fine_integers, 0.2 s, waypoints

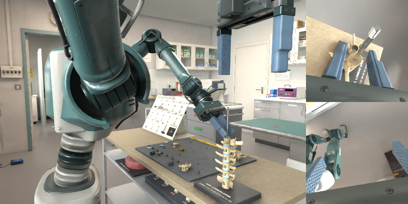R 257 -384 1255, 0 0 -100, 0 -100 0, 110. L 449 -89 1062, 28 -65 -70, -92 -40 0, 34. Base. Camera -1 -672 1233, 31 95 -10, 95 -31 -1
25728,-38397,125536,31415,2,10,11000,44862,-8894,106213,21440,-14110,8937,3377,0,0,0

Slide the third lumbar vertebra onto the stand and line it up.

25755,-38394,125549,31414,2,3,11000,44848,-8862,106136,20228,-15333,8427,3377,4,-3,-2
